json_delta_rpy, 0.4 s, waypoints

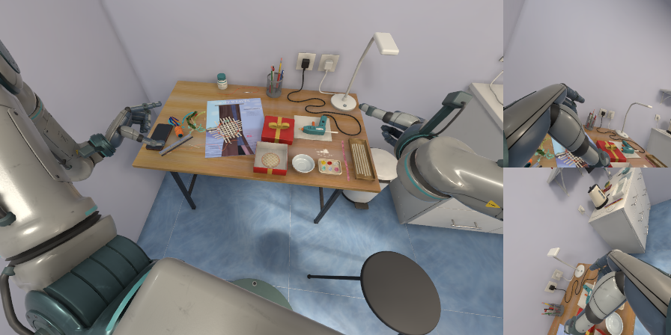R 565 -115 394, 72 65 -24, 55 -75 -36, 65, tips 15 -10 122, 16 103 119, 6 37 87, -9 32 79, -18 32 71. L 428 426 294, 57 -76 -32, -79 -40 -47, 65, tips 15 10 122, 16 -103 119, 7 -36 87, -9 -31 79, -18 -32 71. Camera 117 26 709, 52 20 -83, 36 -93 0

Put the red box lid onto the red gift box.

{"right": {"position": {"x": -0.1, "y": 0.1, "z": -50.6}, "thumb": {"thumb_x": -0.1, "thumb_y": 0.3, "thumb_z": 0.1}, "index": {"index_x": 0.2, "index_y": 0.1, "index_z": 0.4}, "middle": {"middle_x": 0.0, "middle_y": -0.1, "middle_z": -0.2}, "ring": {"ring_x": 0.1, "ring_y": -0.4, "ring_z": 0.1}, "little": {"little_x": 0.4, "little_y": 0.2, "little_z": -0.5}}, "left": {"position": {"x": -0.1, "y": 0.1, "z": -50.3}, "thumb": {"thumb_x": 0.0, "thumb_y": -0.3, "thumb_z": 0.1}, "index": {"index_x": 0.2, "index_y": -0.1, "index_z": 0.4}, "middle": {"middle_x": 0.0, "middle_y": 0.1, "middle_z": -0.2}, "ring": {"ring_x": 0.0, "ring_y": 0.3, "ring_z": -1.0}, "little": {"little_x": -0.1, "little_y": 0.1, "little_z": 0.6}}}
